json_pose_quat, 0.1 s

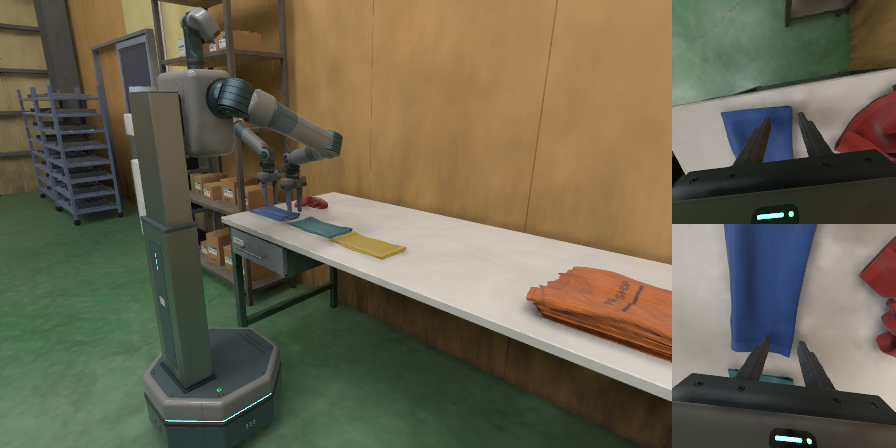R 521 53 836, 0 0 -100, 100 0 0, 51. L 530 277 836, 0 0 -100, 100 0 0, 51. Base. Camera -644 -1474 1356, 66 69 -30, 72 -69 -1
{"right": {"position": [0.521, 0.053, 0.836], "rotation": [0.002, 0.707, 0.707, 0.001], "gripper": 0.051}, "left": {"position": [0.530, 0.277, 0.836], "rotation": [0.000, -0.707, -0.708, -0.001], "gripper": 0.051}, "base": [0.000, 0.000, 0.000]}

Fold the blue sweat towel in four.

{"right": {"position": [0.520, 0.053, 0.833]}, "left": {"position": [0.530, 0.277, 0.833]}}
